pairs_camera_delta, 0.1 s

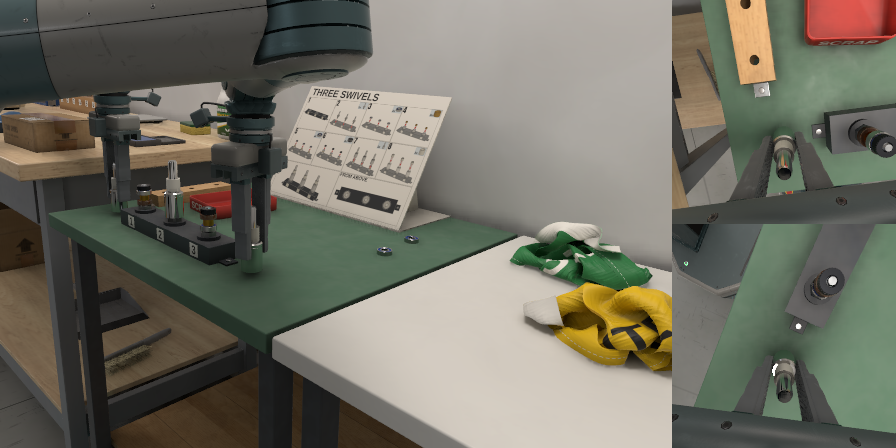R -131 37 865, -3 96 28, 47 -23 85, 33. L -455 -63 1163, -4 96 27, 73 22 -65, 33. Base. Camera 323, 4 -96 -28

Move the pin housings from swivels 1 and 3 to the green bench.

R: position x=-1 y=+5 z=+2 grip=+21 | L: position x=+0 y=+6 z=+1 rotation rx=+0.3 ry=+0.1 rz=-0.3 grip=+21 | base forward=+0 left=+0 turn_left=+0.0
